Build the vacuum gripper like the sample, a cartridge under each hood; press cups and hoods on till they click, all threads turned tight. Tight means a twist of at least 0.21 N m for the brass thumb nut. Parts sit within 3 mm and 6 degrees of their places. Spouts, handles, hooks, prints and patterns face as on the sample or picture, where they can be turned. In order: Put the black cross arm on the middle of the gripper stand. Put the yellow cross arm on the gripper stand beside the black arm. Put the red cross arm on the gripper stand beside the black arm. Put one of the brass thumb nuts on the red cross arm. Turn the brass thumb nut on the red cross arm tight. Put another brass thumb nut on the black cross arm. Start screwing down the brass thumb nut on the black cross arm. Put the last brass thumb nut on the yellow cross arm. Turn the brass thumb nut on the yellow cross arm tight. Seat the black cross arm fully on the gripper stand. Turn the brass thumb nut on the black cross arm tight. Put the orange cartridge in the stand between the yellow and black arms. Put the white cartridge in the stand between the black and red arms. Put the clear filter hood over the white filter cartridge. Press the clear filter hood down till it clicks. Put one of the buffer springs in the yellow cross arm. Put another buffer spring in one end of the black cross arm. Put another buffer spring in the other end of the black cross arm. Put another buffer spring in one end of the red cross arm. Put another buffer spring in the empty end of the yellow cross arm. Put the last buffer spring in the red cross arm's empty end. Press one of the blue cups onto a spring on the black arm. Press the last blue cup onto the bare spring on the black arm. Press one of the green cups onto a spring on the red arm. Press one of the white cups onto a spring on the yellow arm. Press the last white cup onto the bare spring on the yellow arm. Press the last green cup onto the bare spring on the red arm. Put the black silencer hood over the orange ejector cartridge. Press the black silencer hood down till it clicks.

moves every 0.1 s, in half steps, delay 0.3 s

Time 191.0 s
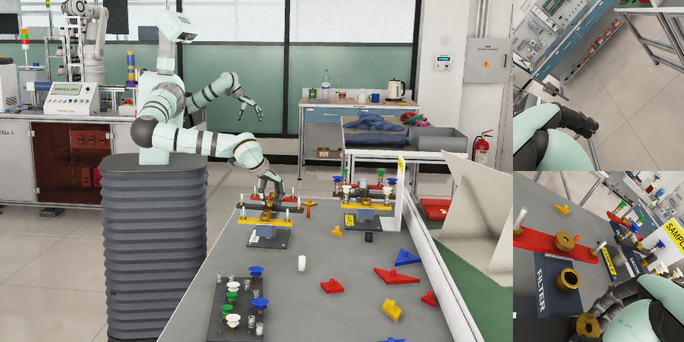C514 R514623643500600500581500558019t519522604i519558605m505551604e424568634 L494593882500600500400500503081t513510603i518411604m503410605e408586896

R490494509498444501500t505533484i499480493m500489494
R486492508498458501500t510527486i499478492m500489494
R483494505498480501500t511521490i499480493
Ri499481493m498490496
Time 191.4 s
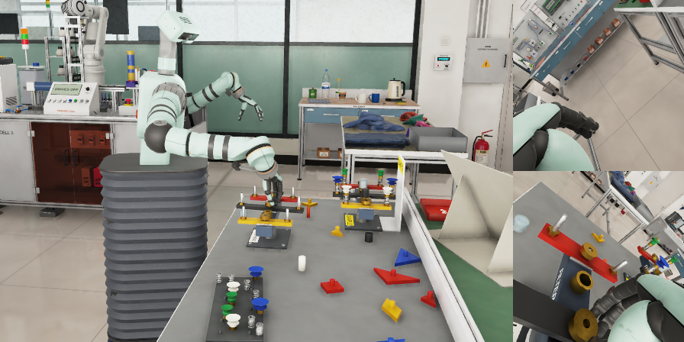C514 R516623643501600501546499589000t505537599i518555605m505545601e436572635 L494593882500600500400500503081t513510603i518411604m503410605e408586896

hold
Rt509518490i497480492m497488494
R491498496t510513493i496484494m501491495
R501496498t509495503i498496499m501502500
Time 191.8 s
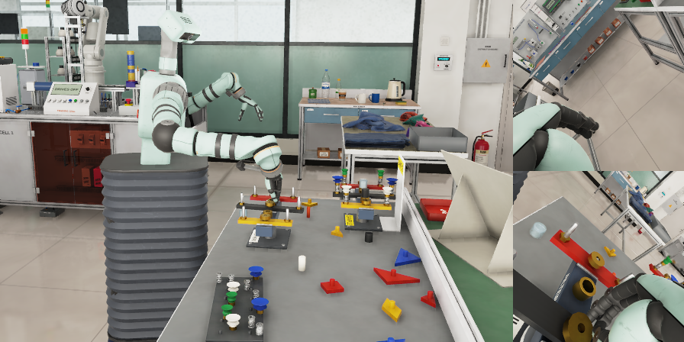C514 R516622644501600501539499592000t505542598i521553605m503545602e437572635 L494593883500600500400500503081t513510603i518411604m503410605e407586896

R502488499t506476506i500510500m501517502
R499474498t505470506i500514500m500521502
R482470501499494502500t507468505i500515500
R459476508501488502500t505481501i500508500
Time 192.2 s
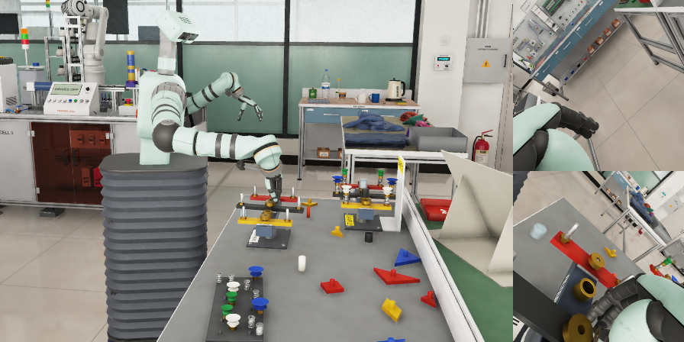C514 R517622644501600500538499592000t507539599i520554605m505549604e439572636 L493593883500600500400500503081t513510603i518411604m503410605e408586896

R445486510500486500500t502493500
R439494512500484500500t499500500
R445502510500484500500t499502500
R459508508500488500500
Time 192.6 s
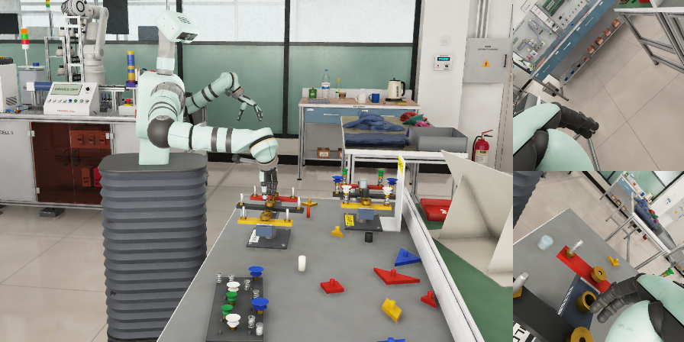C514 R509617645501600500531500595044t514510604i520567605m506567605e433568634 L493593882500600500400500503081t513510603i518411604m503410605e408586896

R476508505501494502500
R490502501
hold
hold
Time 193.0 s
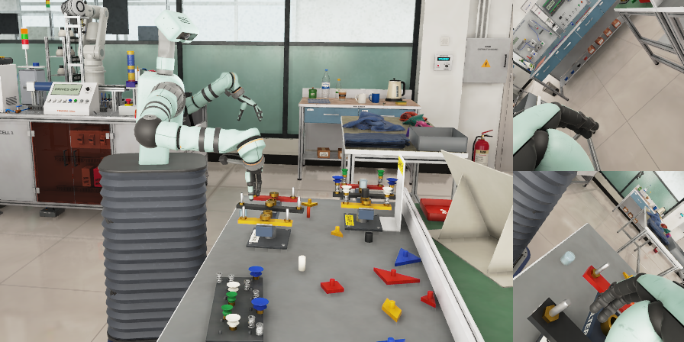C514 R500619647501600500523500597043t513512604i520567605m506567605e427568634 L493593883500600500400500503081t513510603i518411604m503410605e408586896

Rm500499500
R499504502t500501500
R499514502t501510499i500495500m500495499
R499520502t500502500i500498500m500498500
R499522502500498500500t500508499i500496499m500496499
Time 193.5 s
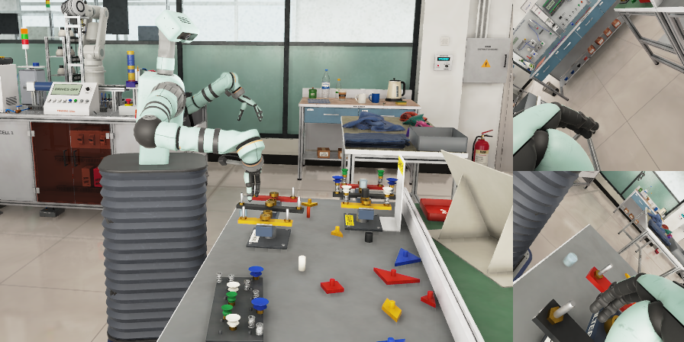C514 R500619647500600500523500597042t513512604i520567605m506566605e427569634 L493593883500600500400500503081t513510603i518411604m503410605e408586896

R499518502t499498500i500499500m500500501
R499514502
R498506501t500497501
hold
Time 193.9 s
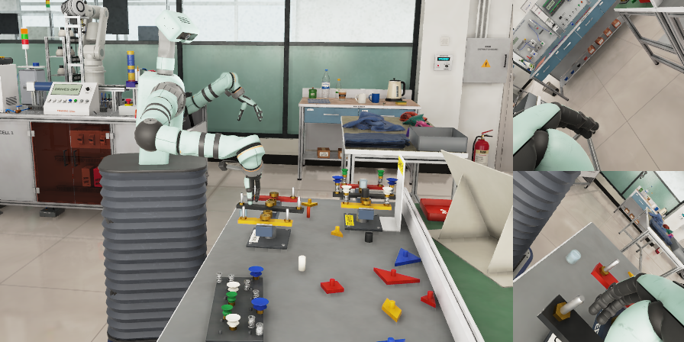C514 R500624647500600500522500598033t513518604i520564605m506563605e428572635 L493593883500600500400500503081t513510603i518411604m503410605e408586896

Rm500500499
hold
Rt500503500i500497500m500496500
Rt500505500i500495500m500495500
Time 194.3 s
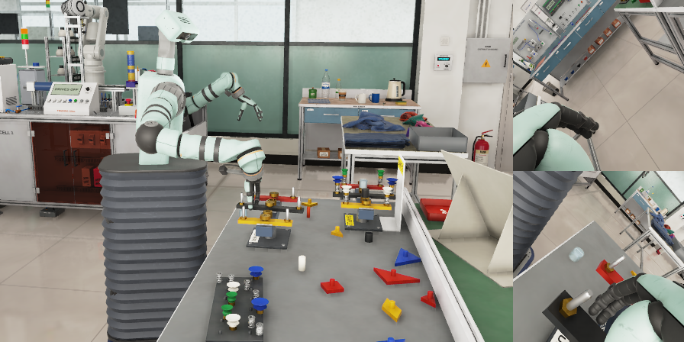C514 R500626648500600500522500598036t513515605i520563605m506563605e428573635 L493593883500600500400500503081t513510603i518411604m503410605e408586896

Rt500505500
Rt500505500i500495500m500495500
Rt500499500i500495500m500495500
Rt500499500i500495500m500495500
Rt500506499i500498500m500498499
Rt501519495i499494498m499494497
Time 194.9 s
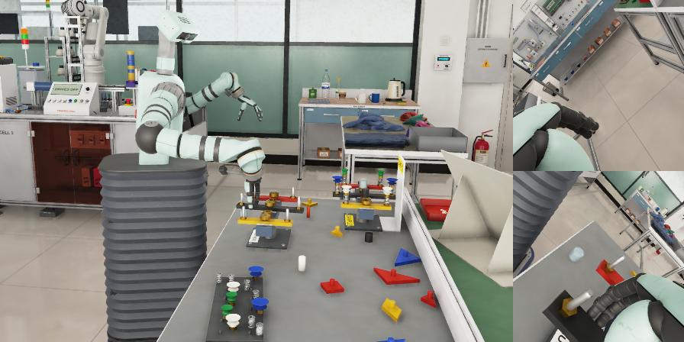C514 R500626648500600500522500598026t513519605i520558605m506558605e428573635 L493593883500600500400500503081t513510603i518411604m503410605e408586896

Rt503529490i498489496m499489495
Rt503530488i498487495m499487494
Ri498486495m499486494
hold
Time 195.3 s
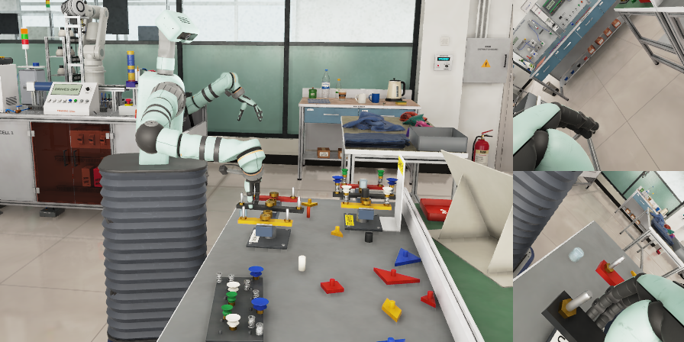C514 R500626648500600500522500598023t513520604i520556605m505556605e428573635 L493593883500600500400500503081t513510603i518411604m503410605e408586896

hold
R498496501498498499500
R498496499498496499500
R498496499500494500500
R499496496500494500500
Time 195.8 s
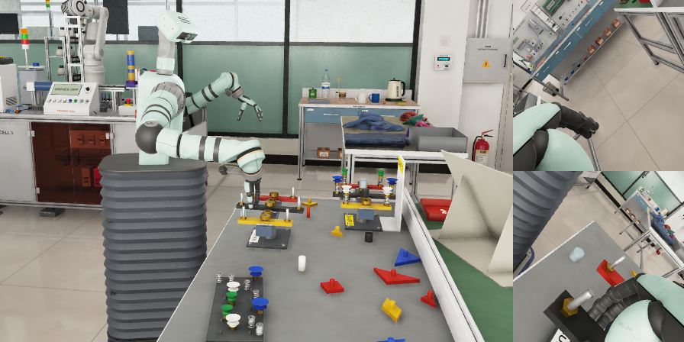C514 R500626647500600500521500598022t513522604i519557605m505556605e427573635 L493593883500600500400500503081t513510603i518411604m503410605e408586896

R498496494500494500500
R496496495500492500500
R496498493
R498498492500496500500t501527490i499483495m500485494
